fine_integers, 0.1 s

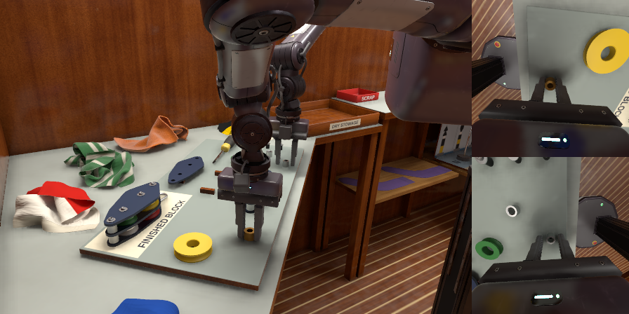R 356 -196 34, 0 0 -100, -100 -1 0, 31. L 363 176 32, 0 0 -100, 100 0 0, 21. Base. Camera 223 736 416, 27 -89 -37, -96 -29 0
35590,-19584,3450,22280,-22116,11,3135,36346,17648,3204,-22138,-22214,8,2080,0,0,0

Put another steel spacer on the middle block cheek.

35557,-19625,3221,22289,-22135,16,3135,36309,17644,3227,-22135,-22213,-5,987,-5,4,-1
